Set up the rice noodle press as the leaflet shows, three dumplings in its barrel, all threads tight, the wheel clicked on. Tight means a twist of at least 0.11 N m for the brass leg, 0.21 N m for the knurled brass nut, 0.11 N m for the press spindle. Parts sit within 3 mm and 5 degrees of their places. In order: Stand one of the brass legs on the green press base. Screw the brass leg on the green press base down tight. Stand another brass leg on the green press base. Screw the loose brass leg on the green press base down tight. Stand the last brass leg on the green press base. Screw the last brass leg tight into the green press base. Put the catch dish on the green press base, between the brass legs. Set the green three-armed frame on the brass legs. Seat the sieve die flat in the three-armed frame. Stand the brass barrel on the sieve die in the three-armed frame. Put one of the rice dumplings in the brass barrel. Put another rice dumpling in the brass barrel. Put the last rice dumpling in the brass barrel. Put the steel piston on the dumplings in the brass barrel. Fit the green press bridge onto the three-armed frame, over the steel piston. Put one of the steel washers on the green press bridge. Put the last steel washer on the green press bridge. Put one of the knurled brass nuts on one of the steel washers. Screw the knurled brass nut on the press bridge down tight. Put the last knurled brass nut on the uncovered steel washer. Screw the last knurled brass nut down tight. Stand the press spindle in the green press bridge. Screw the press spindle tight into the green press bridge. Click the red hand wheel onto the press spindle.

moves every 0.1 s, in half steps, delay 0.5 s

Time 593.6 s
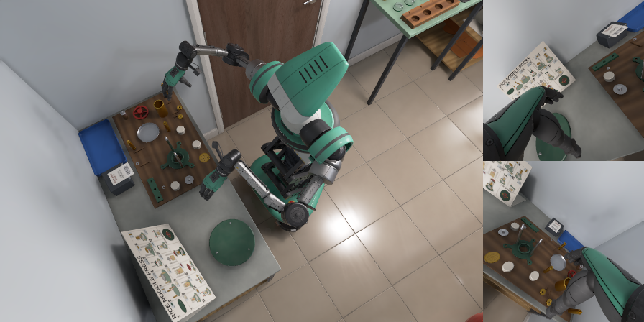C566 R408822481500600500417501444096t515488623i521606624m504606625r487607622l472604602e470830539 L447844371499600500583501556096t515512623i521394624m504394625r487393622l472396602e532819331

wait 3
R500502500e506496500 L500502500e504494502
Re508494501 Le507488503
Re511492500 Le509484504
Re511492500 Le509486504
Re514490502 Le509482504
R500504500e517488501 Le511480505
Re517486501 L500502500e511476505
Re519484501 Le511474505
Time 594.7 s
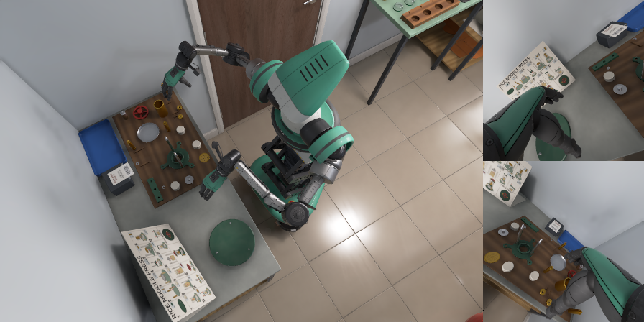C566 R407822481500600500417501444096t515488623i521606624m504606625r487607622l472604602e471829540 L447844371499600500583501555096t515512623i521394624m504394625r487393622l472396602e533817332

Re520484500 Le511476505
Re520482500 Le510474506
Re520480500 Le510474506
Re522480500 Le510474506
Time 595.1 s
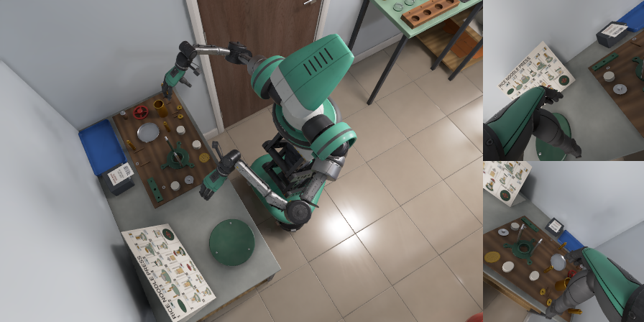C566 R407822481500600500417500444096t515488623i521606624m504606625r487607622l472604602e474826540 L447844371499600500583501555096t515512623i521394624m504394625r487393622l472396602e535812333

R502502501e522478500 L500500500e510472506
Re522478500 Le508472506
Re520478500 Le508474506
Re518478499 Le508474508
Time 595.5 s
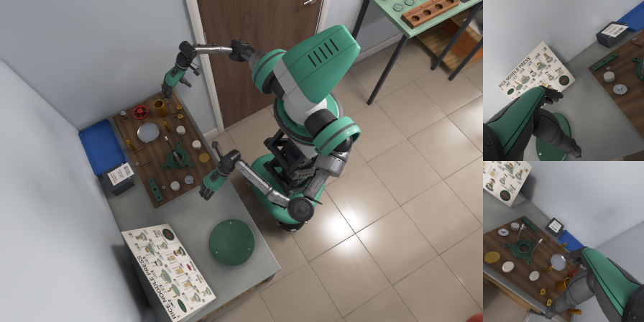C566 R408822481500600500417500444096t515488623i521606624m504606625r487607622l472604602e478822540 L447844371499600500583501555096t515512623i521394624m504394625r487393622l472396602e537806334

Re518476499 Le506474507
Re518476499 Le506474507
Re518476499 L502500501e506476507
Re516476498 Le504476506
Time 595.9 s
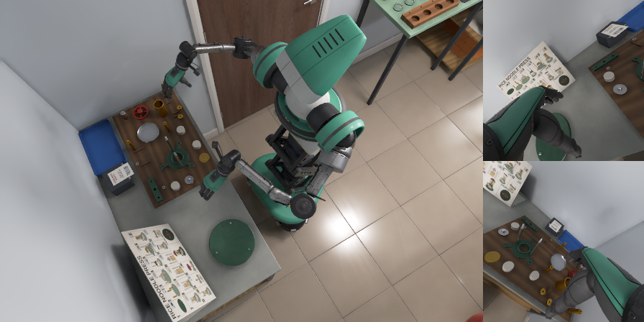C566 R408822481500600500417500444096t515488623i521606624m504606625r487607622l472604602e483817540 L447844371499600500583501555096t515512623i521394624m504394625r487393622l472396602e539800335

Re513480499 L500498500e502480505
R500500500e509486499 Le503488503
Re505492498
R500498500 L500498500
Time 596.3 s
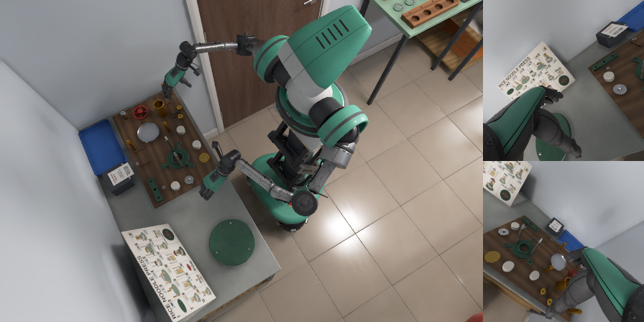C566 R408822481501600500417500444096t515488623i521606624m504606625r487607622l472604602e487812540 L447844371500600500583501555096t515512623i521394624m504394625r487393622l472396602e540795337

hold
hold
hold
hold
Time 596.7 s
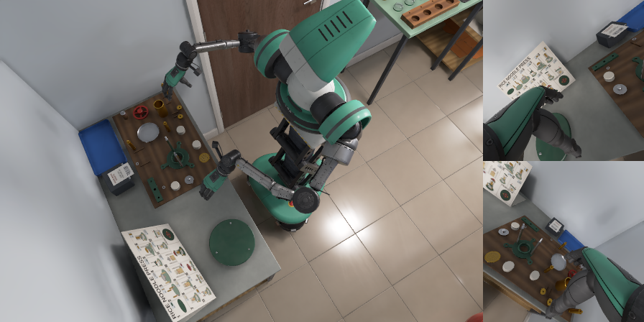C566 R408822481500600500417500444096t515488623i521606624m504606625r487607622l472604602e489809539 L447844371499600500583501555096t515512623i521394624m504394625r487393622l472396602e540792338

hold
hold
Rr500498500
Ri501500500m501500500r500475500l501490505
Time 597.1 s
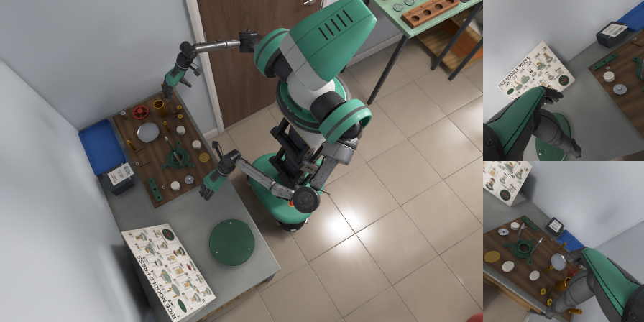C566 R408822481500600500417500444096t515488623i521606624m504606625r487607622l472604602e489809539 L447844371499600500583501555096t515512623i521394624m504394625r487393622l472396602e540792338

Ri502500500m502500500r501445484l504460505
Rr502440459l507438484
Ri502500500r503461446l506447457
Rr502486464l503474456
Rr501498487l500497472
Rr500500498l500500493
Rr500501496l500501496
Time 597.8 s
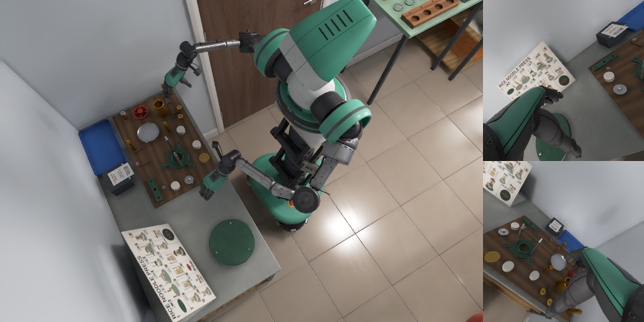C566 R408822481500600500417500444096t515488623i522605624m505606625r488565615l474578610e489809539 L447844371499600500583501555096t515512623i521394624m504394625r487393622l472396602e540791338

L499498502e508532512
Rr500500498l501500498 Le515562526
Rr500500499l501500499 Le519572534
Le518572540
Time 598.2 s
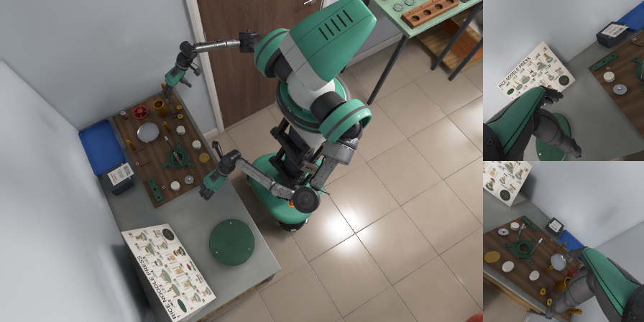C566 R408822481500600500417500444096t515488623i524605624m506606625r490539570l478539562e489809539 L447844371499600500583501555096t515512623i521394624m504394625r487393622l472396602e540791338

Le516570546
Le515566554
L500500500500500500500e512562559
Le510556565
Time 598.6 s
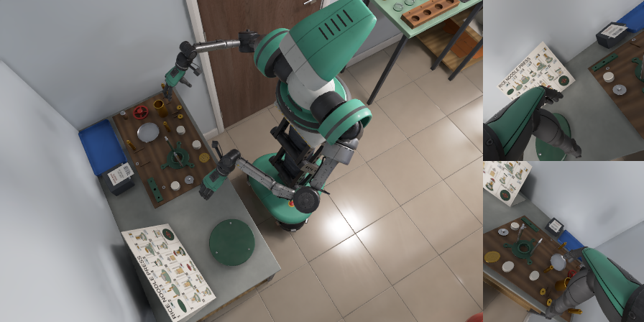C566 R408822481500600500417500444096t515488623i524605624m506606625r490540567l479539560e489808539 L447844371499600500583501555096t515512623i521394624m504394625r487393622l472396602e543802342

Le508554570
L502500501e507544572
L503502499500498500500e504526547
Le502508516
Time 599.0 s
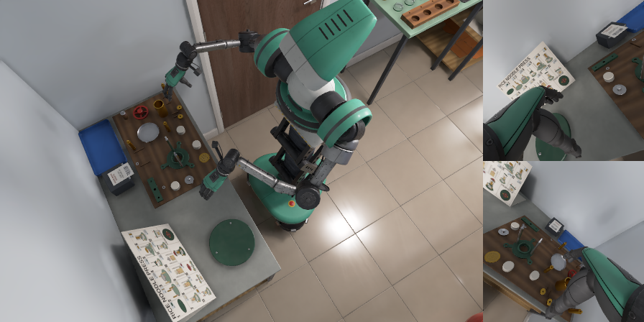C566 R408822481500600500417500444096t515488623i524605624m506606625r490540566l479539560e489808539 L447844371499600500583501555096t515512623i521394624m504394625r487393622l472396602e546816354

L500500500
hold
R500498500
R497502501502502501500t500504501i500493501m500496500 L504500495
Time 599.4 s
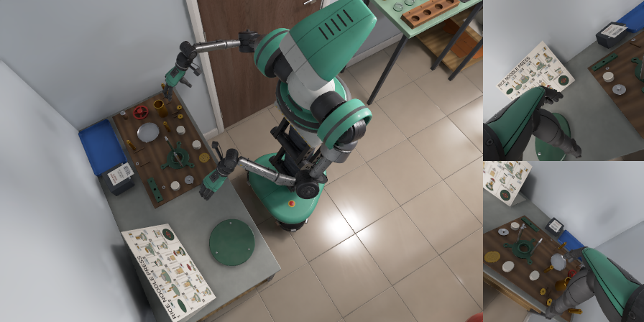C566 R408822481500600500417500444096t515488623i524605624m506606625r490540566l479539560e489808539 L447844371499600500583500555096t515512623i521394624m504394625r487393622l472396602e547825367

R490514498502506501500t500510501i500487501m500490500 L511504483e516498478
R481530494500512500500t500511501i500486501m500488500 L522508468e527498470
R470546490500518500500t500512500i500489500m500488500 L536512450
R460558486500522500500t500512500i500489500m500488500 L549518438500498500500
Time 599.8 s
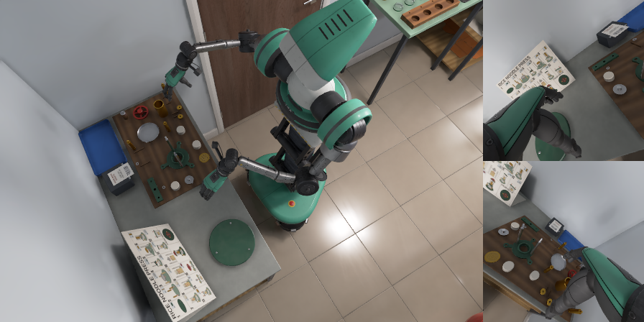C566 R408822481500600500417500444096t515488623i524605624m506606625r490540566l479539560e489808539 L447844371499600500583501556096t515512623i521394624m504394625r487393622l472396602e547825367

R450570484499528502500t500513500i500489500m500488500 L562522428500496500500
R444580483501532503500t500514500i500489500m500488500 L571524423500494500500
R445584481501534503500t500512500i500488500m500488500 L576524426
R445582481501534503500t500510500i500495500m501489500 L581524430500496500500
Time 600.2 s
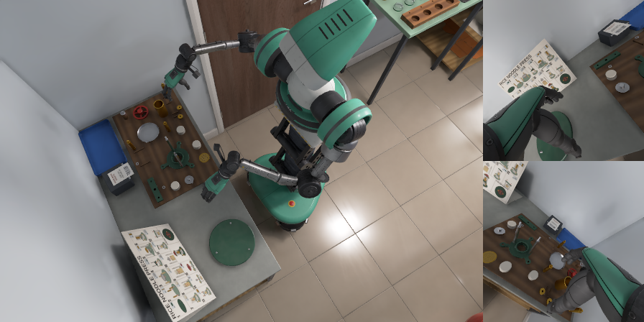C566 R404827481501600500413501450081t515498624i524592626m506596625r490540566l479539560e488809538 L451845366499600500583501556096t515512623i521394624m504394625r487393622l472396602e552825362

R445582481501532503500t500502500i500495500m501495500 L586524434500494500500
R449578483500530504500t500502500m500496500 L588524439e594480476
R458568487500526504500t500499500i500499500m500499500 L590524444501496498500e596472477
R468556489499520502500t500507499i499496499m500495499r500500499l500500499 L594522450501494498500
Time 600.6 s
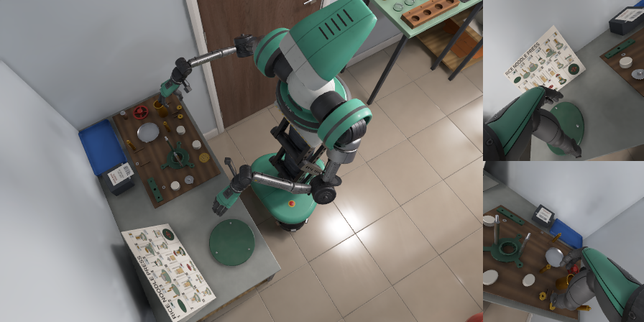C566 R393843477501600501405501469051t515514624i524578626m506581625r490540566l479539560e483812531 L465850350499600500581501558096t515512623i521394624m504394625r487393622l472396602e569827356

R479540493499514502500t500501500i500499500m500499500r499500500l500501500 L597522454
R488526497501508503500t500505499i500497499m500498499l500501500 L599522459500496500500
Rt500500501i500501500m500501500l500500501 L602522462500494500500
R498502499i500501500 L603522467
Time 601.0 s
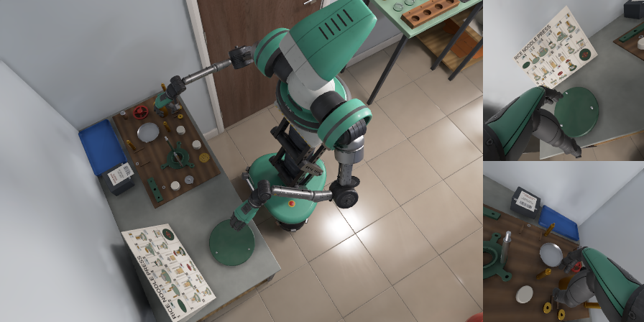C566 R382860473501600500400501492038t515519624i524572626m506573625r490540566l479539560e478818519 L484855336499600500580501560096t515512623i521394624m504394625r487393622l472396602e591823351

R500500500r501500500 L603522471499496497500
L605522476499496497500
L607522482501496498500
L608522484501496498500
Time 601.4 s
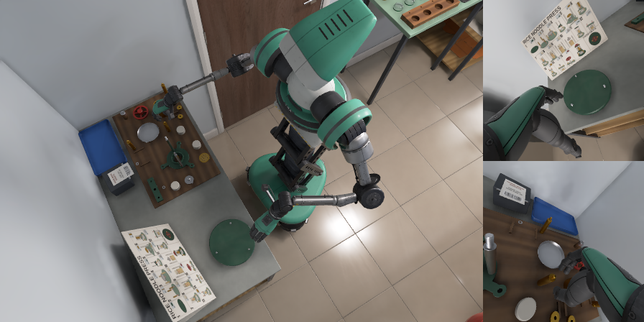C566 R378868471500600501400500501032t515523624i524569625m506570625r490540566l479540559e476820513 L505860327499600500577501563096t515512623i521394624m504394625r487393622l472396602e613812351

L609520487501496498500e558480580
L606520490499496497500e546500597
L594518493499496497500e532506591
L577514497e519504573
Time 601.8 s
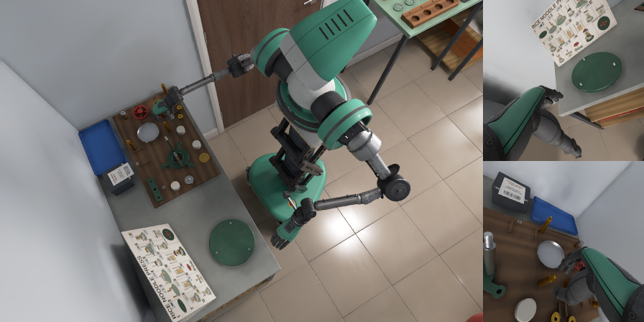C566 R377868471500600501400500501033t515523625i524571625m506571625r490540566l479539560e476820513 L527865321499600500576501565096t515512623i521394624m504394625r487393622l472396602e631800358

L556510500501498498500e510504554
L537508500e504506536
L518504499e501504518
hold
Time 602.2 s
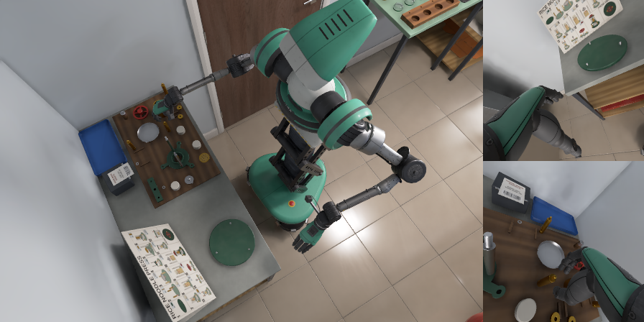C566 R378868471500600501400500501033t515523625i524571625m506571625r490540566l479539560e476820513 L550869318499600499574501568096t515512623i521394624m504394625r487393622l472396602e641798376

hold
hold
hold
hold
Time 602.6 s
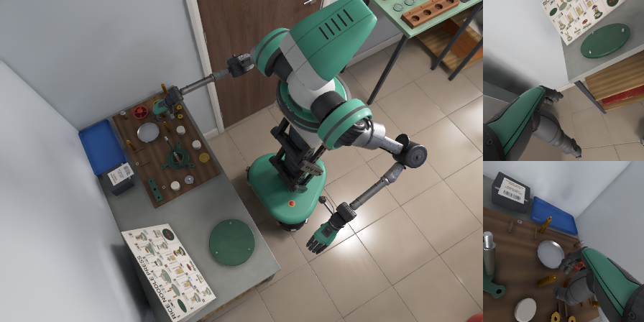C566 R378868471500600501400500501033t515523625i524571625m506571625r490540566l479539560e476820514 L561871318500600499573501568096t515512623i521394624m504394625r487393622l472396602e643799385

hold
R500506496
R499514493
R497528492
R496538494
R499546497
R502548501t500503499i500498500m500498500
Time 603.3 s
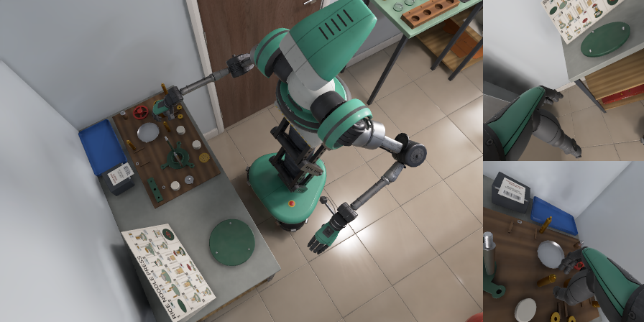C566 R377868471500600501400500501033t515523625i524571625m506571625r490540566l479539560e476820513 L561871318500600500573500569096t515512623i521394624m504394625r487393622l472396602e643799385

R501540503t500505499i500499500m500499500
R499526502t500510498i500497499m500497499r500500498l500500498
R500512500t500501500i501500500m500500501r499500500l500500499
Rt500505499i500497500m500497500r500500499
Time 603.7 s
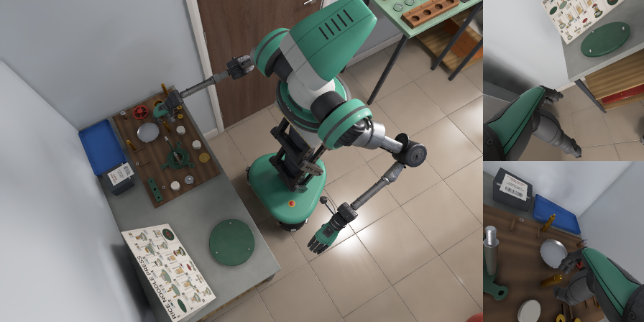C566 R377875470500600501400500501033t515523625i524571625m506571625r490540566l479539560e476822510 L561871318500600500573500569096t515512623i521394624m504394625r487393622l472396602e643799385

Rt500496501i500500501m500499501r500500501l500500501
Rt500501500m500499500
Rt500506499i499497499m500497499r500500498l500500499
Rt500503500i500495500m500495500r499500500l501500500
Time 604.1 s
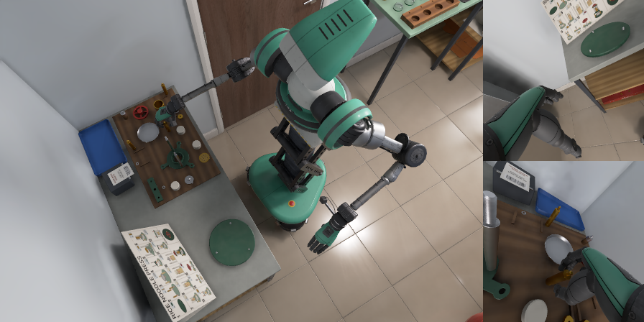C566 R377883470500600501400500501025t515529624i524569625m506569624r490540565l479539559e477823508 L561871318500600500573500569096t515512623i521394624m504394625r487393622l472396602e643799385

Rt500502501i500495500
Rt500500501m500496500r500500501
Rt500502501i500502500m500495500
Rt500504500m500495500
Rt500503499i500498499m500499499
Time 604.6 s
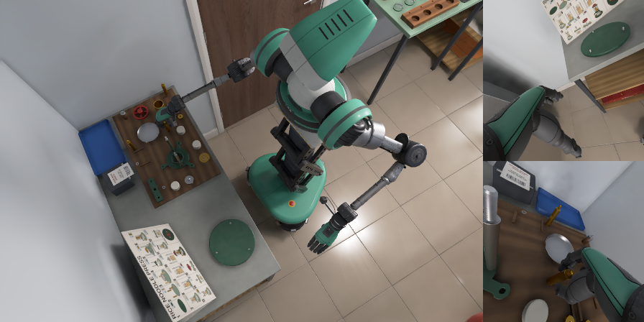C566 R377883470500600501400500501020t515532623i523566625m506566625r490540565l478539559e477823508 L561871318500600500573500569096t515512623i521394624m504394625r487393622l472396602e643799385

Rt500508497i499494499m500498498r500500498l500500498
Rt500508497i499493499m500497498r500500497
Rt501510497i499494499l501500497
Rt501510497i499493498m499496498r500500497
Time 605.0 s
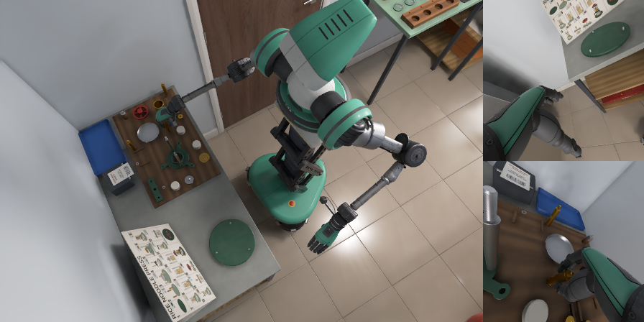C566 R377883470500600501400500501016t515532625i524565625m506561626r490540566l479539559e477823508 L561871318500600500573500569096t515512623i521394624m504394625r487393622l472396602e643799385

Rm499495498r500500497l501501497
hold
Rt501511497m500497499r500500497l500500498
Rl500500498
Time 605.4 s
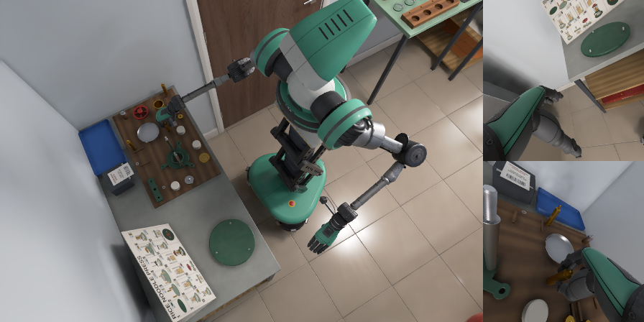C566 R377883470500600501400500501013t515534624i523564626m507560625r490540563l479539557e477823508 L561871318500600500573500569096t515512623i521394624m504394625r487393622l472396602e643799385

R503488499r500501497l500500498
R506474496500496500500
R511456494500492500500i499492498m500496499l500501498
R518440492500486500500i499493498m500497499r499501499
R527422487498480499500t501512496i499492498m500496499
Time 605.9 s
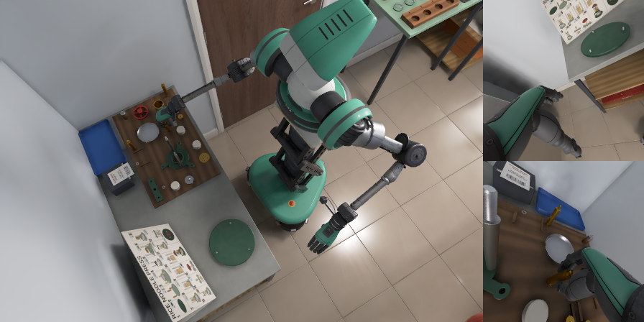C566 R377883470500600501400500501012t515534624i523563625m506559624r490540560l479540554e477823508 L561871318500600500573500569096t515512623i521394624m504394625r487393622l472396602e643799385

R535412484499476497500t502514495i499491497m500495498r499501499l500501499
R538408481501472498500t502515494i499490497r500501499
R541406480500468500500m500494497
R543404479498468499500t502515495i498489497r500501499
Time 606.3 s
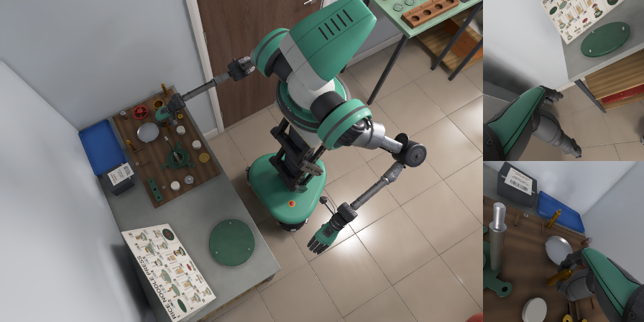C566 R379876469500600501400500497012t515535624i524563625m506560625r490541557l479540552e478822513 L561871318500600500573500569096t515512623i521394624m504394625r487393622l472396602e643799385

R543406481499468497500
R539416484501472498500
R532428485501476498500
R524444488499482497500
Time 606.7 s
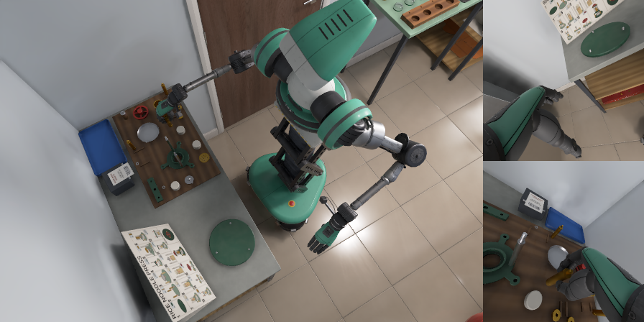C566 R387858466499600501402499478011t515535624i525563626m506559625r490542556l478542551e479817522 L561871318500600500573500569096t515512623i521394624m504394625r487393622l472396602e643799385

R516460492499488497500
R509480495e495488507
R503492499500498500500
hold
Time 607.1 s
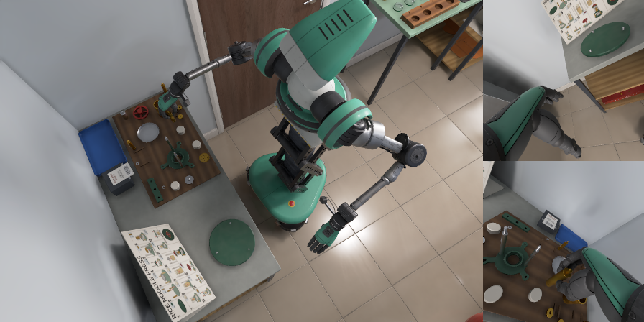C566 R396839462499600501410499457011t515535624i525563626m506559624r490543556l478542550e478812528 L561871318500600500573500569096t515512623i521394624m504394625r487393622l472396602e643799385

hold
B500500501
B503504507
B509512518
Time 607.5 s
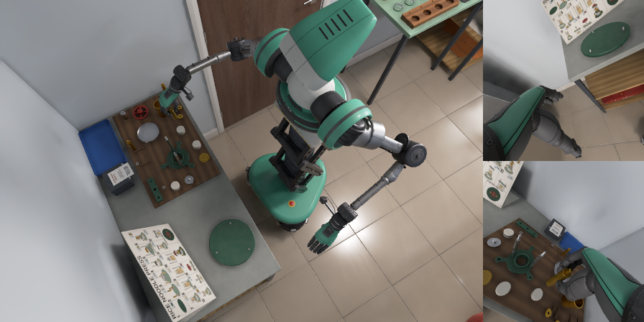C566 R399833460500600501413500450011t515535624i525563626m506559624r490543556l478542550e477809530 L561871318500600500573500569096t515512623i521394624m504394625r487393622l472396602e643798385

Rt503515495i497488496m500495499 B515521531
B520528543
B524535554
B527542563
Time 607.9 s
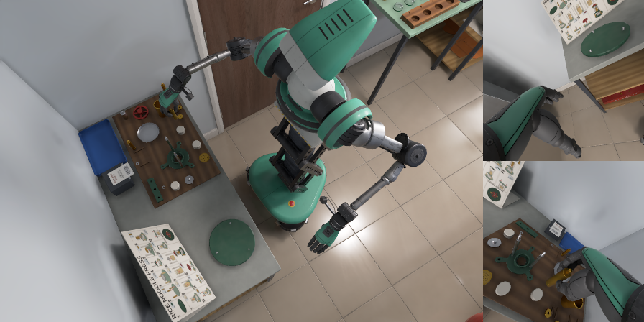C566 R398833459500600500414500449011t515535624i525563626m506559624r490543556l478542550e476809528 L562871317500600499572500569096t515512623i521394624m504394625r487393622l472396602e643798385

B530546569
B532548573
B532550575
B532549574
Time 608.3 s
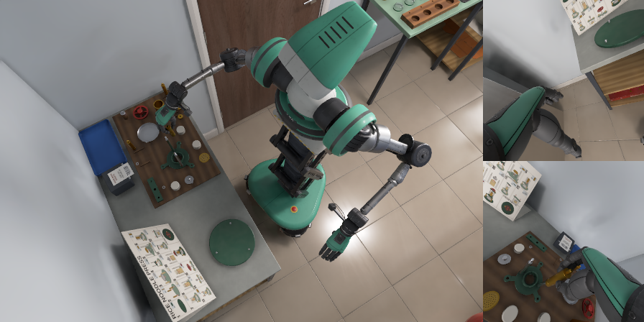C566 R397833426500600500421500439011t516535624i524563626m506558625r490543556l478542550e466809504 L578871305500600499563500578096t515512623i521394624m504394625r487393622l472396602e650798383

B531547571
B528543565
B525537557
B521530547
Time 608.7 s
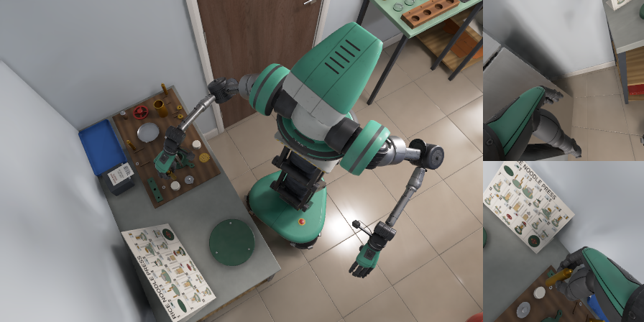C566 R406833368500600500436500423011t516535624i524563626m506558625r490543556l478542550e456809460 L608871290500600500545500589096t515512623i521394624m504394625r487393622l472396602e662798381

B516523535
B510514522
Rt501515495i498487496m500497498 B504506509
hold
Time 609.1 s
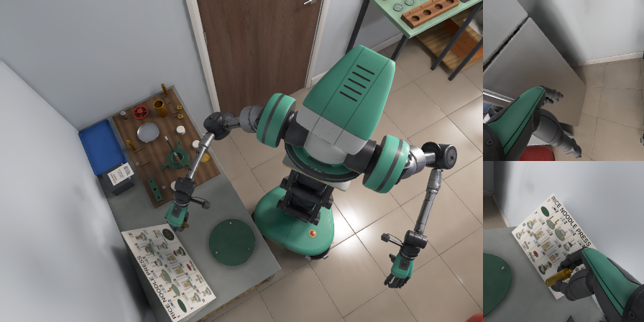C566 R425833318499600501452500412011t516535624i524563626m506558625r490543556l478542550e455809419 L638872281500600500526500596096t515512623i521394624m504394625r487393622l472396602e672798382

hold
hold
hold
hold
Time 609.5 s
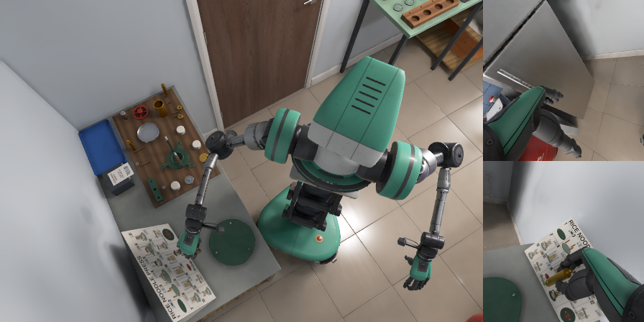C566 R435833301499600501459500409011t516535624i524563626m506558625r490543556l478542550e457809403 L650872280500600500519500598096t515512623i521394624m504394625r487393622l472396602e677798383

R506510500500498500500
R508526506500494500500
R514542508500490500500
R518554508500486500500
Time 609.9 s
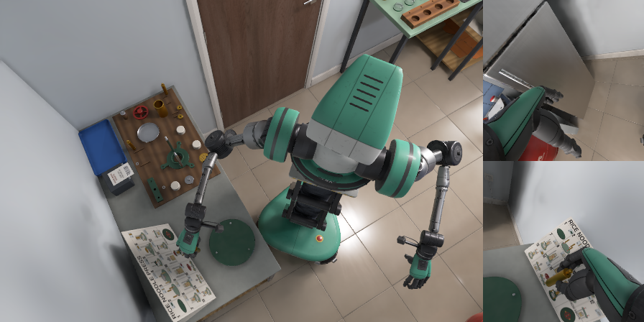C566 R434833302499600500459500409011t515535624i524563626m506558625r490543556l478542550e457809404 L649871281500600500519500598096t515512623i521394624m504394625r487393622l472396602e676798383

R525570508500482500500
R530580510500480500500
R532584511500480500500
R530582510498480499500
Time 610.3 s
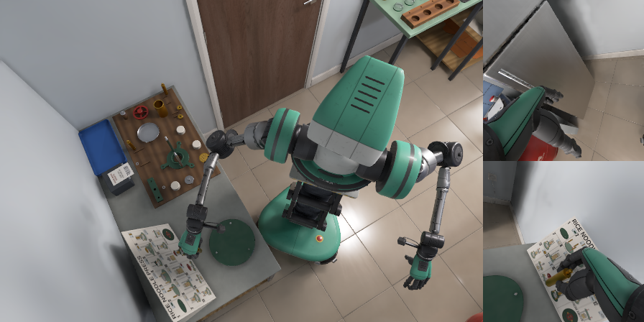C566 R436838303499600500462500407011t515535624i524563626m506558625r490543556l478542550e459811406 L650871281500600500519500598096t515512623i521394624m504394625r487393622l472396602e677798383

R526574511498482499500
R522562509500484500500
R517546507500488500500
R511530505500492500500
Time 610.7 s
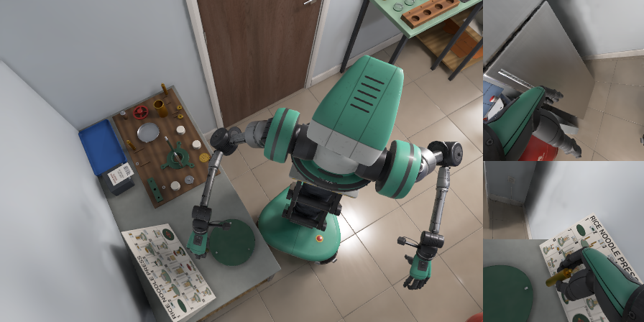C566 R442855304499600501476500403011t515535624i524563626m506558625r490543556l478542550e463814410 L650871280500600500519500598096t515512623i521394624m504394625r487393622l472396602e676798383

R507514503
hold
R500498500
hold
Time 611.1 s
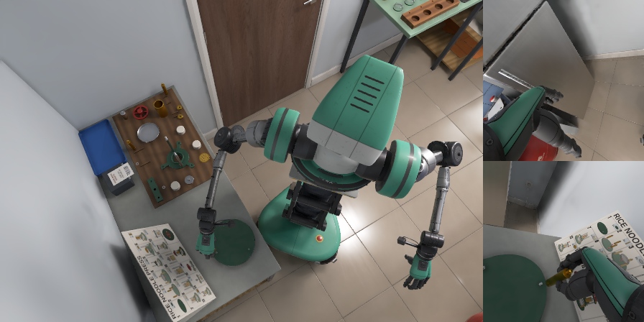C566 R447869306499600500488500401011t515535624i524563626m506558625r490543556l478542550e466816412 L650871281500600500519500598096t515512623i521394624m504394625r487393622l472396602e676798383

hold
hold
hold
hold
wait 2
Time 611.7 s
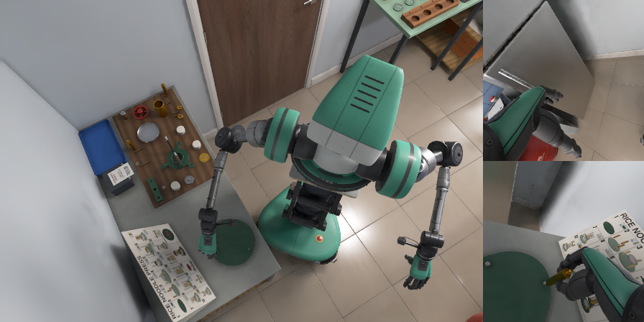C566 R447871306499600500490500401011t515535624i524563626m506558625r490543556l478542550e467816412 L650871281500600500519500598096t515512623i521394624m504394625r487393622l472396602e676798383

hold
R501502498
R501508498
R501512498
R501514498
R499516497
R497516497
R499514497
R499512497
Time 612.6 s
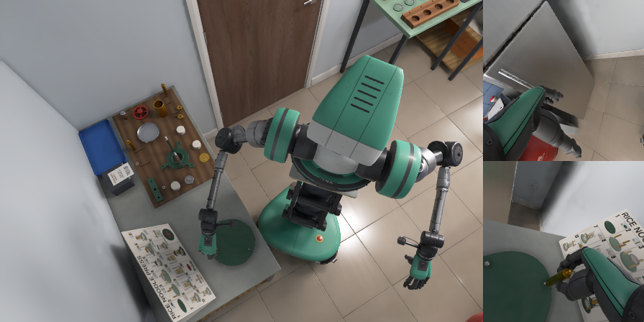C566 R447873306500600500490500401011t515535624i524563626m506559625r490543556l478542550e467817412 L650871281500600500519500598096t515512623i521394624m504394625r487393622l472396602e676798383

R499508497
R498506499
R500506500
R500504500
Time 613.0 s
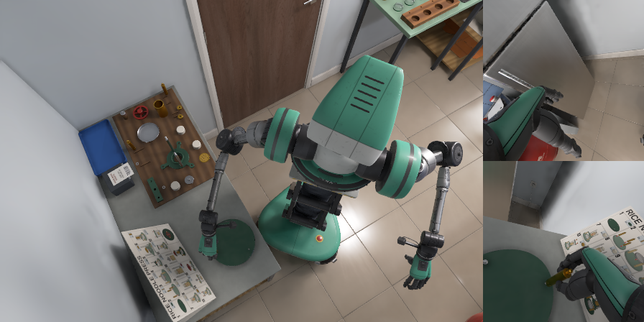C566 R447877305500600500490500401011t515535624i524563626m506559625r490543556l478542550e468818411 L650871281500600500519500598096t515512623i521394624m504394625r487393622l472396602e676798383

Rt503514495i497487495m500497499
hold
hold
R500500500
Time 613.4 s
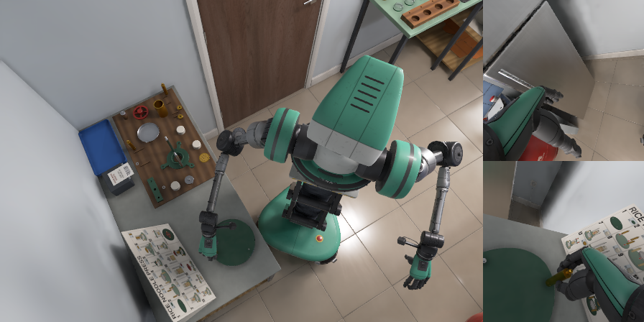C566 R447879305500600500490500401011t515535624i524563626m506559625r490543556l478542550e468819410 L650871281500600500519500598096t515512623i521394624m504394625r487393622l472396602e676798383

R502502501500506500500t502513496i499488496m501499500
R503502499500538500500
R506502496500572500500
R506502496500588500500
